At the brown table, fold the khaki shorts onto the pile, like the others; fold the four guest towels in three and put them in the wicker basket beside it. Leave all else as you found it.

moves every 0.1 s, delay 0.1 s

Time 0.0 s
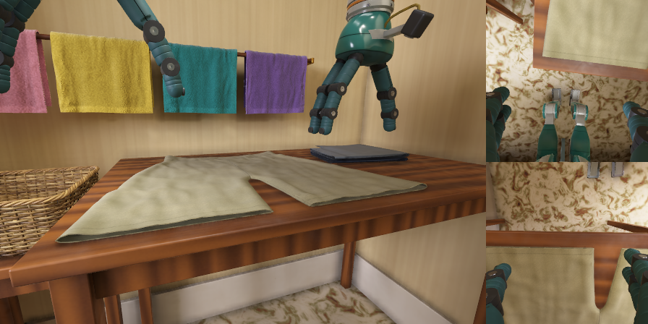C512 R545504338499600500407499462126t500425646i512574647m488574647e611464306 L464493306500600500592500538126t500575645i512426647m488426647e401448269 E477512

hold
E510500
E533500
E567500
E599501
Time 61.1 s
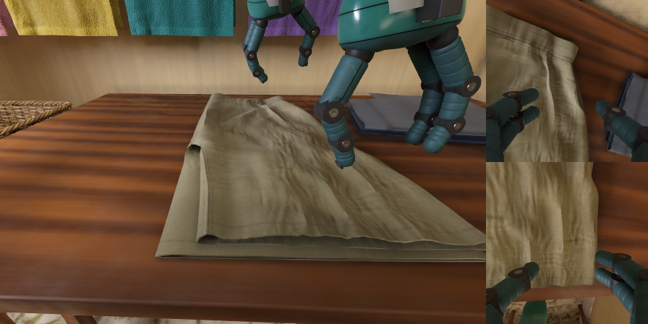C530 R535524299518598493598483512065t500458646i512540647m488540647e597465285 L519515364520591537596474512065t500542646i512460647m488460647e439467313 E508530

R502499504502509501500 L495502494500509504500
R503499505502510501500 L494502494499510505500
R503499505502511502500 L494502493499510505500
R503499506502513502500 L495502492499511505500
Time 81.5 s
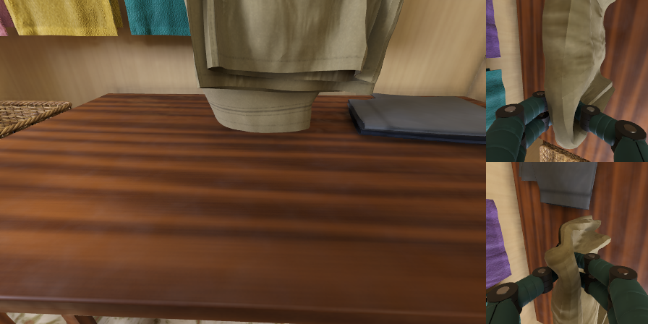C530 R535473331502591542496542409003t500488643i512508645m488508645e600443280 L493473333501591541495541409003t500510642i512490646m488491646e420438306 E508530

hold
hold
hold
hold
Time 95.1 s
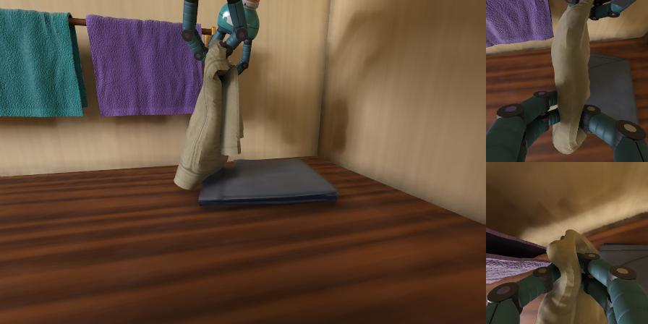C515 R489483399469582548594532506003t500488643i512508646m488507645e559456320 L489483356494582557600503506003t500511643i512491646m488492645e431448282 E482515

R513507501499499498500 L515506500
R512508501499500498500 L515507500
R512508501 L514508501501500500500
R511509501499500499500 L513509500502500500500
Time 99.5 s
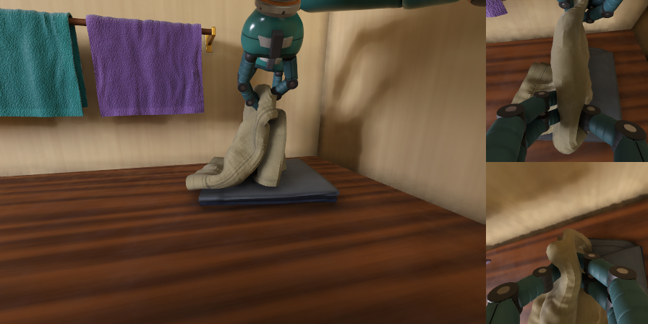C515 R508501400476587543597524506002t500488643i512508646m488507645e572463320 L510501358495579561600502507003t500511643i512491646m488492645e448457286 E482515

R511503501 L511503500501500500500
R512503501499500498500 L512503500501500499500
R514504501499500498500 L514504500502500499500
R514504502498500498500 L514505501
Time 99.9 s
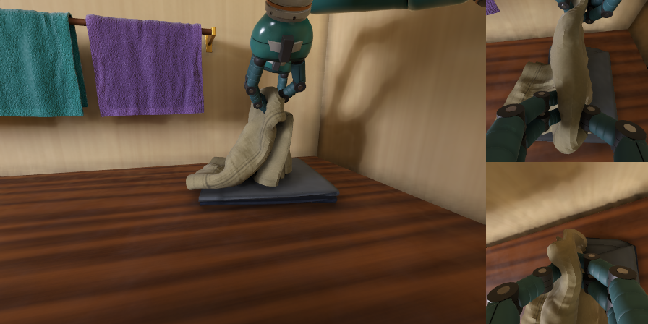C515 R512502400477588542597523506002t500488643i512508646m488507645e574464319 L513502358495578562600501506003t500511643i512491646m488492645e451458285 E482515

R515505501498500497500 L515505501
R514505501499499497500 L515505501501500500500
R514506501499499498500 L514505500502500499500
R513506501499500498500 L513506500502500499500
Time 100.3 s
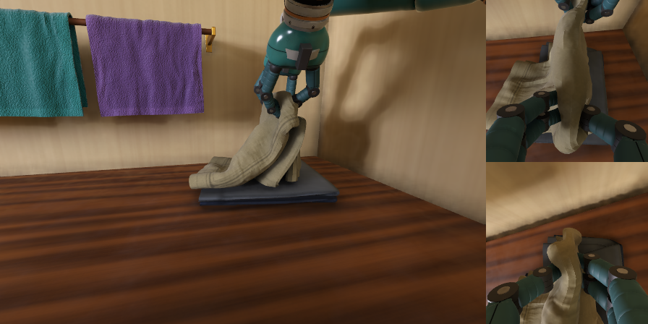C515 R518504400480590539598519506002t500488643i512508646m488507645e576464319 L520504358495577563600501507003t500511643i512491646m488492645e458459285 E482515

R512507501499500498500 L512508500
R511509501499499498500 L511509501501500500500
R511512501499500498500 L511512501502500499500
R511514501499500497500 L511514500
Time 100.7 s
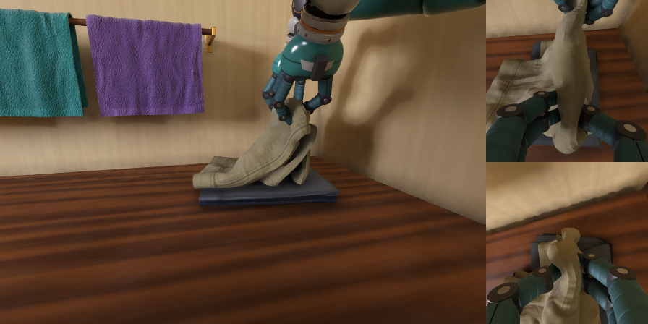C515 R524507401482591538598516507002t500488643i512508646m488507645e578465318 L525508359496576565600500507003t500511643i512491646m488492645e463461284 E482515

R511515501499500497500 L511515500502500499500
R510514501499500498500 L511514500
R509514501499500498500 L509514500501500500500
R508513500499499498500 L509513500
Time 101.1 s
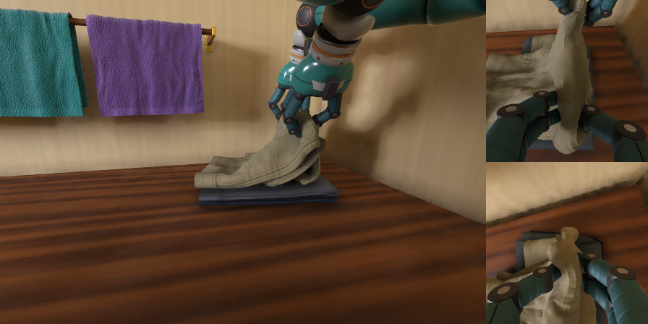C515 R528513401485592536599513506002t500488643i512508646m488507645e579467318 L530513359497575566600499507003t500511643i512491646m488492645e467465283 E482515

R507511500499499498500 L507511501501500500500
R505508500 L505507500
R503505500 L503504500501500499500
L501501500
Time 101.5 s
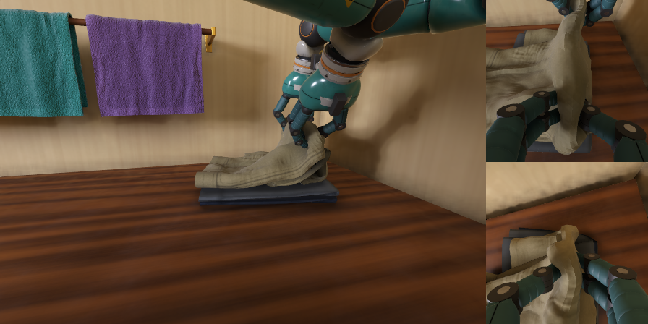C515 R532518401488593535599511507002t500488643i512508646m488507645e580469318 L533519359497574567600499507003t500511643i512491646m488492645e471468282 E482515

hold
hold
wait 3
R496495500 L497496499
R493491500501500501500 L493491499
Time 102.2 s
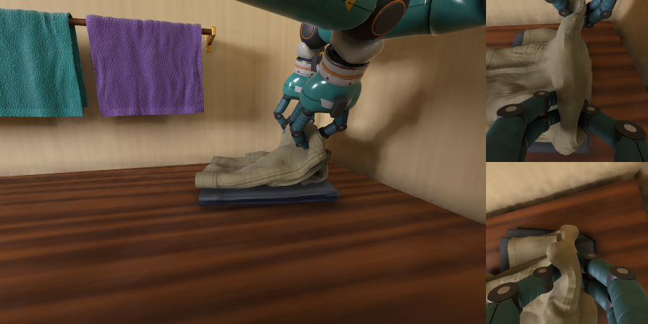C515 R532519401488593535599511507002t500488643i512508646m488507645e580469318 L533519359497574567600498507003t500511643i512491646m488492645e471469282 E482515

R490487499501500502500 L490487499499500500500
R489485499501500502500 L489484499
R487482499501500502500 L488482498499500501500
R486482498501501502500 L486481498498500501500
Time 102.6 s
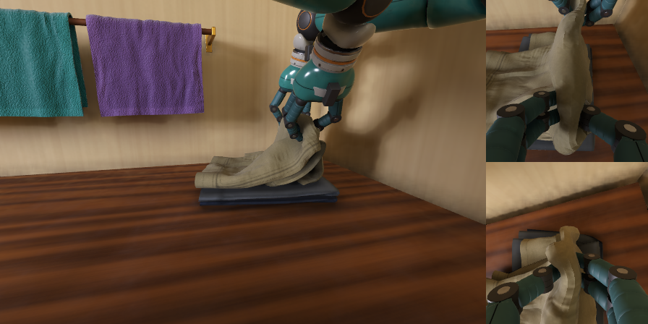C515 R528514401486592536599513507002t500488643i512508646m488507645e579467318 L530514359497575567600498507003t500511643i512491646m488492645e466465283 E482515

R485482498501501503500 L485481498
R485482499502500503500 L485481498498500500500
R486483499502500503500 L485483498
R486484499502500503500 L485485499498500501500
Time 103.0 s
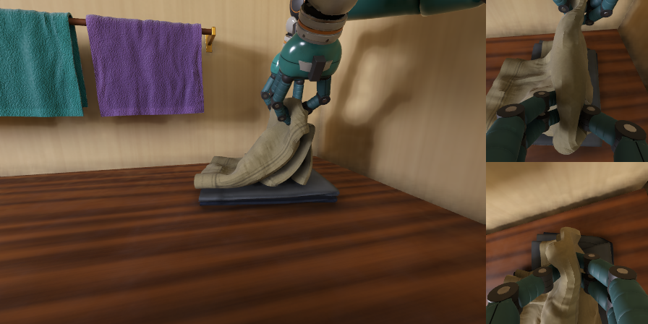C515 R523507400483591537599516506002t500488643i512508646m488507645e577464319 L524507358496576565600499507003t500511643i512491646m488492645e460460285 E482515

R486487499501500503500 L486487499
R486489499502501503500 L486487499498500500500
R486489499502501504500 L486488499498500500500
R486489498503500504500 L486488499498500501500
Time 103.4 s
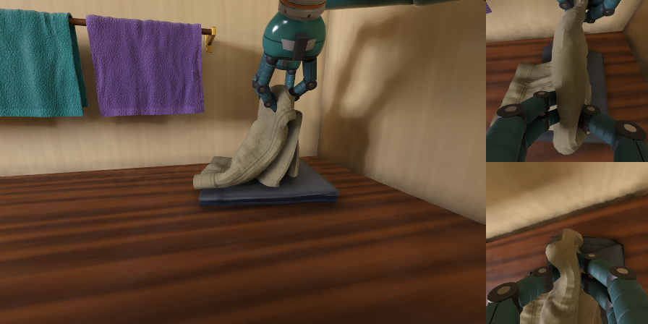C515 R516500400479589540598520506002t500488643i512508646m488507645e574462319 L517500358496578562600500506003t500511643i512491646m488492645e454457285 E482515

R486490499503500504500 L486489498498500501500
R487491499503501504500 L485490498
R486493499502501504500 L485492499499500500500
R487495499502501503500 L486494499498500501500
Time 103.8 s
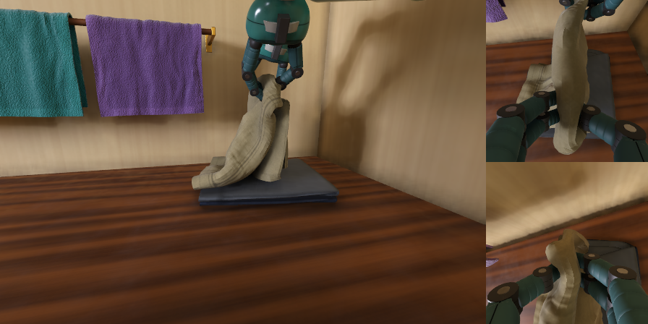C515 R510496400474586543596526506002t500488643i512508646m488507645e574462319 L511496357495580560600501506003t500511643i512491646m488492645e449454285 E482515

R487498500 L486497499
R487499500 L486499499
R486501499 L485500499
R485501499 L485501498
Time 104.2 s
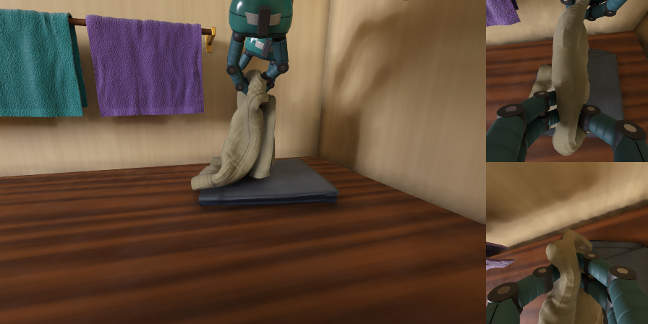C515 R504494399472585545596529506002t500488643i512508646m488507645e571461320 L504494357495581559600502506003t500511643i512491646m488492645e443453285 E482515

R486502500 L485502498
R487502500 L487502499
R490502500 L489501499
R492501499 L492501499
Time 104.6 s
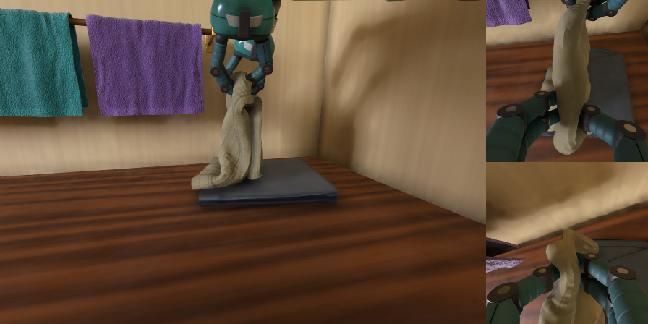C515 R498495399472585545596529506002t500488643i512508646m488507645e566462320 L498495357495581559600502506003t500511643i512491646m488492645e437453285 E482515

L496500499
R499500500
hold
hold
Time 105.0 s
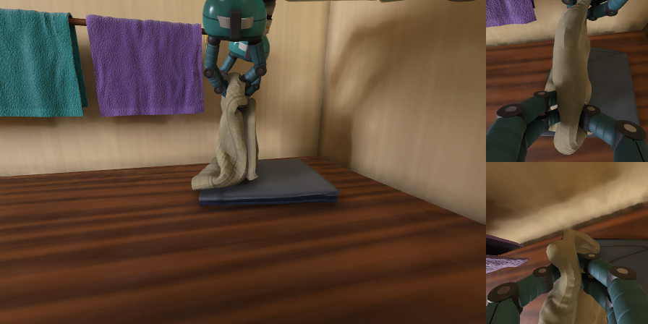C515 R496495398472585545596528506002t500488643i512508646m488507645e565462321 L496496356495581559600502506003t500511643i512491646m488492645e435454284 E482515

hold
hold
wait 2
R502502501 L502501500
R505504501 L505503500
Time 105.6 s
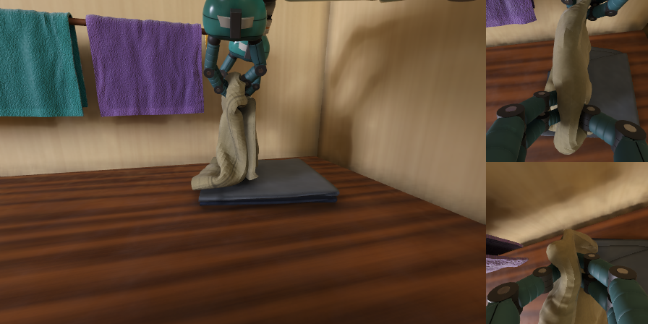C515 R496495398472585545596529506002t500488643i512508646m488507645e565462321 L496495356495581559600502506003t500511643i512491646m488492645e435454284 E482515

R507506501500500499500 L508505500501500500500
R508507500 L509506500
R508507500499500498500 L510507500
R509507501499499498500 L510507500501500499500
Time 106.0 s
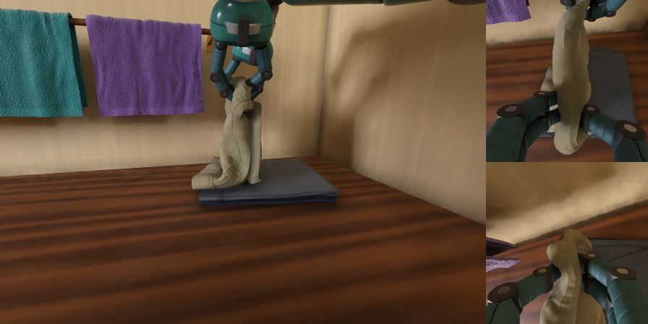C515 R498498399473585545596528506002t500488643i512508646m488507645e567463320 L499498357494580559600502506003t500511643i512491646m488492645e437455285 E482515

R508507501499499498500 L510507500
R509508501 L509507500501500500500
R509508501499500499500 L510508500501500500500
R510508501499500499500 L510508500501500499500
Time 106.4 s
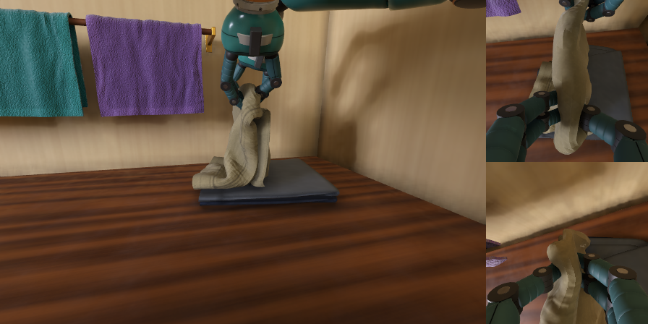C515 R501500399474586543597525506002t500488643i512508646m488507645e568464320 L503500357495580560600501506003t500511643i512491646m488492645e441456285 E482515

R510508501499500498500 L509508500501500499500
R509509501499499498500 L510508500501500499500
R509510501499499498500 L511509500501500499500
R511510501499500498500 L511509500501500499500
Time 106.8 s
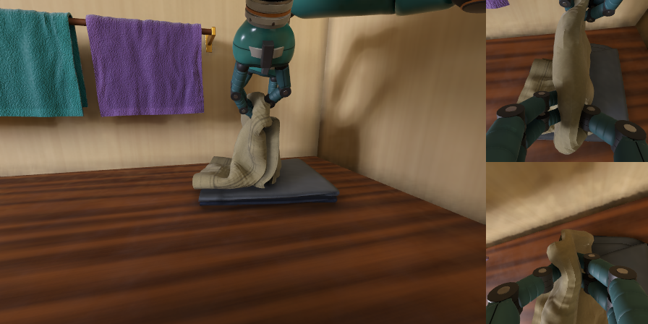C515 R506504399476588542597523506002t500488643i512508646m488507645e570465320 L507505357496579561600500506003t500511643i512491646m488492645e444459286 E482515

R512511501498500498500 L512510500502500499500
R512511501498500498500 L512511501
R512512502499500498500 L513513500
R513513501499499498500 L514513500501500500500
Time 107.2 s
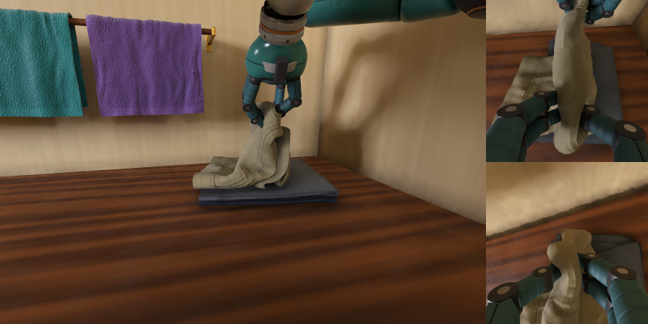C515 R511509400479589539598521506002t500488643i512508646m488507645e572467320 L512509357497578562600499506003t500511643i512491646m488492645e448461286 E482515

R514514501499499497500 L515513500502500500500
R513513501499500497500 L514513501502500499500
R512513501498500497500 L513513501
R512512501 L512512500502500499500
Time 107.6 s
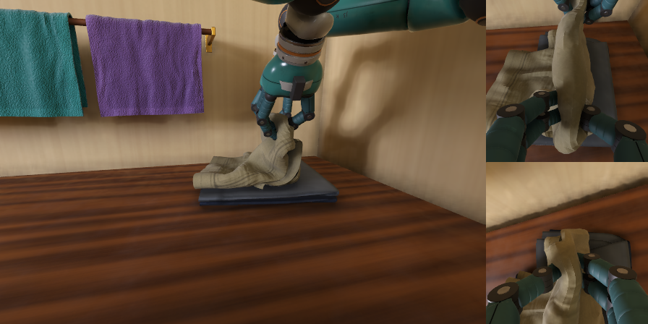C515 R517515400482591538598517506002t500488643i512508646m488507645e574469319 L518515358497577564600499506003t500511643i512491646m488492645e454465286 E482515

R511511501499500498500 L511511500
R510509501499500498500 L510510500
R508508501499500498500 L508508500501500500500
R506507501 L506506500
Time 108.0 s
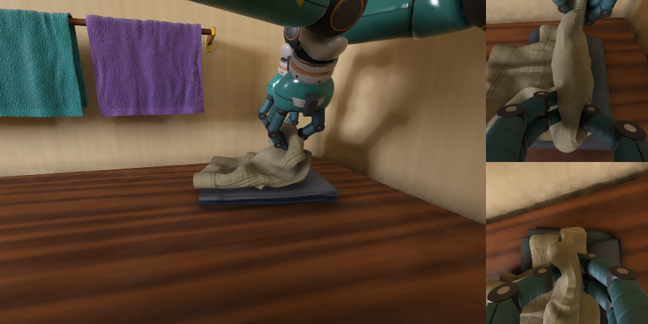C515 R522520400485592536599514506002t500488643i512508646m488507645e575470319 L523520358497576565600498506003t500511643i512491646m488492645e459468285 E482515

R503504501500500499500 L504503500
hold
hold
hold
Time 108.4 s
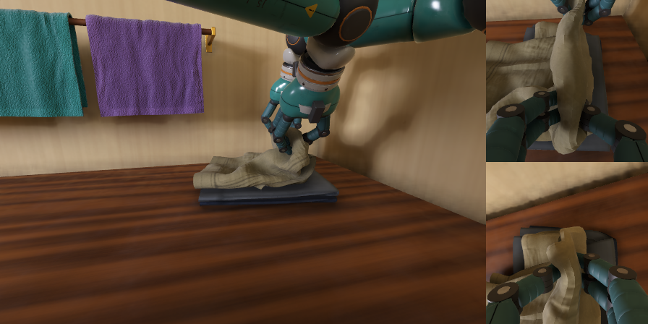C515 R523522401486593535599513506002t500488643i512508646m488507645e576471319 L525522358497576565600498506003t500511643i512491646m488492645e462469285 E482515

R500500500
R501501500 L501501500
R504502500499500499500 L503503500
R506504500 L506505500501500499500
R507506501499499498500 L508506500
R509507501498499498500 L510507499501500499500
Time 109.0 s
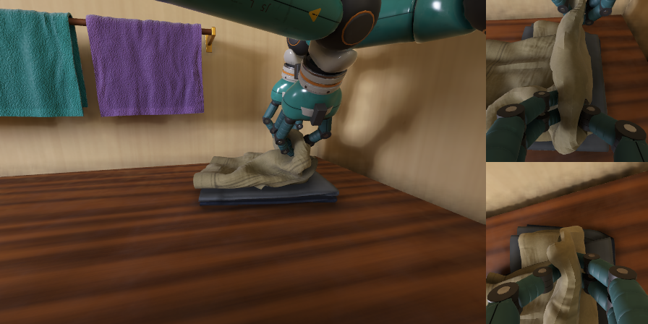C515 R525523400487593534599512506002t500488643i512508646m488507645e576471319 L527523358498575566600497506003t500511643i512491646m488491645e463470284 E482515

R510508500498500498500 L511508499502500500500
R511508500498500498500 L511508500502500500500
R511508501498500497500 L512509500502500499500
R511508501498500497500 L511509500
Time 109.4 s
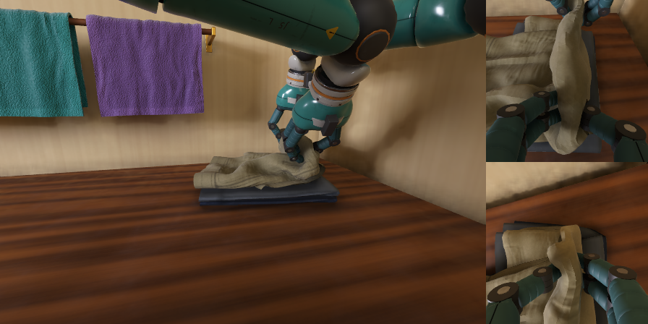C515 R529526400489594532599509506002t500488643i512508646m488507645e576472319 L531526358498574567600497506003t500511643i512491646m488491645e467472283 E482515

R510509500 L511509499501500499500
R510508500499500498500 L511508499501500499500
R510507501498500498500 L510507500502500499500
R508506501498499498500 L508506500
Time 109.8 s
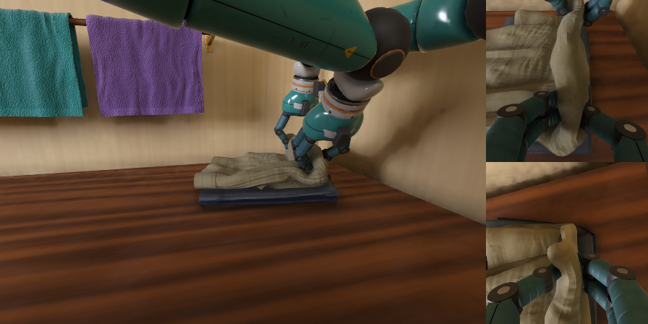C515 R534530401493595529600506506002t500488643i512508646m488507645e577473319 L536530358499573568600495506003t500511643i512491646m488491645e472475281 E482515

R505505500499499498500 L506505499
R503504500 L505504499
hold
hold
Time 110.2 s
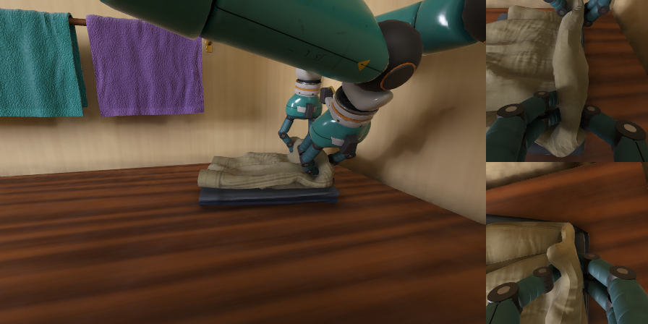C515 R536532401495596528600504507002t500488643i512508646m488507645e576474319 L538532358499572569600495506003t500511643i512491646m488491645e476477280 E482515

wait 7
R502500501500500499500t500516492i500486493m500487494 L501500500500500499500t500485493i500514493m500513494
R503500501t500501498i500501498m500502499 L503500500t500499499i500499498m500498499
R503500501500500498500t500484502i500519501m500519502 L504499500501500498500t500517502i500482500m500482501
R504500500500500497500t500478503i500522501m500523502 L505499500501500498500t500523502i500478500m500477501
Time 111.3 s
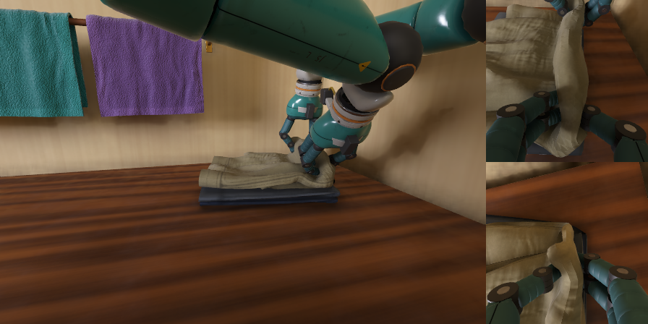C515 R537532401496596528600503507003t500488643i512509646m488508645e576474319 L539532358500572569600494506004t500511643i512491646m488491645e476477280 E482515

R504499500500500497500t500476503i500525501m500524501 L503499501500500498500t500524502i500477501m500477501
R505499500500500497500t500488501i500513500m500513500 L504499501500500497500t500512501i500487500m500486500
R505499501500500497500t500496500i500505500 L504499501500500497500t500503500i500495500m500494500
R505499501500500497500m500501500 L505499501500500497500t500499500m500499500
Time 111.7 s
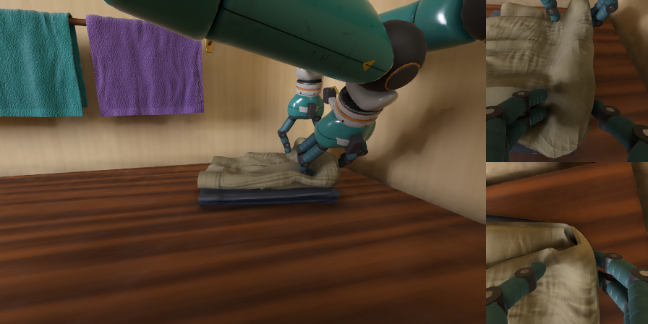C515 R539531401500596528600498507051t500465646i512533647m488532647e576473319 L541532358503572570599491506051t500535645i512468646m488467646e477477279 E482515

R505499500500500497500t500501500 L506499501501500497500m500501500
R506499500500501496500 L506499501501500497500
R506498501 L506499501500500498500
R506498501500500498500 L506499500500500498500
